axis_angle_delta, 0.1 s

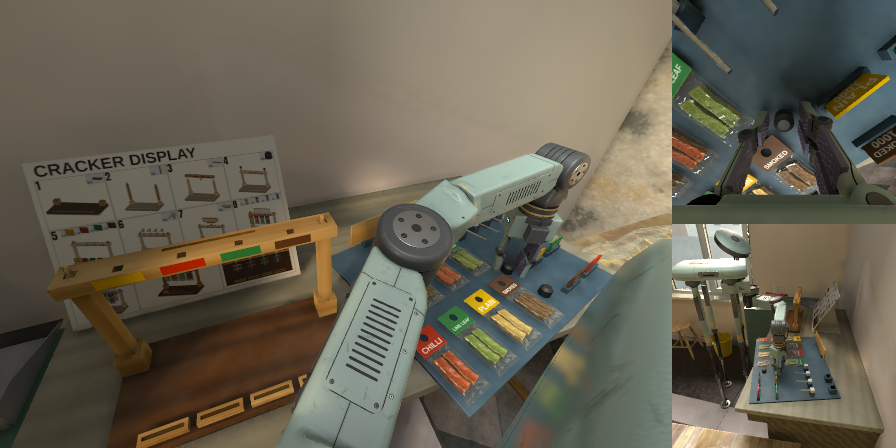R 333 -675 30, 0 0 -100, -79 -61 0, 37. Base. Head -40 36. Camera 223 -56 495, 62 -52 -59, -64 -76 0

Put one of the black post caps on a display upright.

rotation: -0.11 0.95 0.30 0.1; gripper: 1.2
base: 0.0 0.0 0.0
